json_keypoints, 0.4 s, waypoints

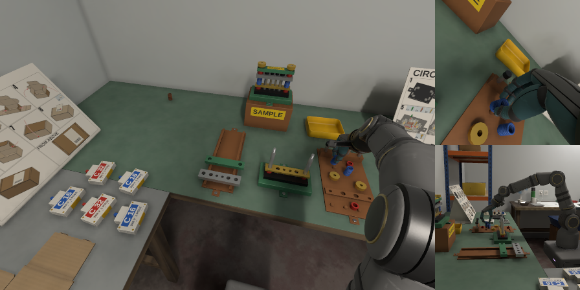R 550 -88 862, 0 0 -100, 100 -9 0, 12, tips 12 26 105, 19 50 103, 4 51 103. Base. Camera 20 177 1345, 71 17 -69, 23 -97 0
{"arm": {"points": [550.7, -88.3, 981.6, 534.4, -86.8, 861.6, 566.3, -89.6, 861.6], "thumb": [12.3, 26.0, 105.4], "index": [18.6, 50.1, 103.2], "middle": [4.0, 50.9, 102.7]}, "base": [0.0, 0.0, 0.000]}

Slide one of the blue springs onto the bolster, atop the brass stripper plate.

{"arm": {"points": [506.3, 30.9, 1069.6, 492.7, 31.4, 950.0, 512.7, 30.6, 949.4], "thumb": [12.7, 39.9, 101.4], "index": [17.9, 44.8, 101.1], "middle": [3.7, 45.8, 100.3]}, "base": [-0.1, 0.0, 0.000]}
